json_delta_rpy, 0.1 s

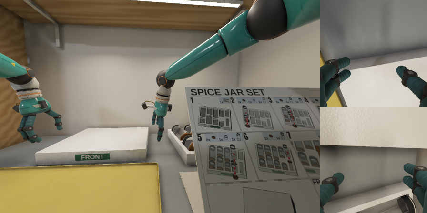R 681 -71 90, 37 10 -92, 93 2 37, 100, tips 0 -59 145, 12 58 147, -12 58 146. L 688 388 94, 17 -18 -97, 96 -19 20, 77, tips 0 47 146, 12 -47 147, -12 -47 146. Base. Camera 188 -13 236, 99 -14 -8, -14 -99 0

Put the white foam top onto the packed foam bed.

{"right": {"position": {"x": -5.1, "y": 3.5, "z": -0.9}, "rotation": {"roll": -0.1, "pitch": 2.8, "yaw": -2.1}}, "left": {"grip": 0.62}}
